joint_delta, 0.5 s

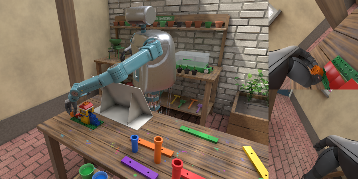R joints -49 18 92 121 86 -83 -29, 98 -580 217, 1 0 -100, 97 -26 1, 96, tips 15 -12 123, 21 106 124, 4 106 125. L joints 79 33 -97 57 105 -33 -32, 628 209 52, 1 1 -100, -70 71 0, 24, tips 15 -27 124, 23 -66 125, 7 -66 125. Torso joints 292. Base. Camera 422 1293 654, -19 -90 -40, -98 21 -2

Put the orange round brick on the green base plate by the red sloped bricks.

Rt500500500 L474484515468508507471485t502474491i499513496m499514494 B500500500
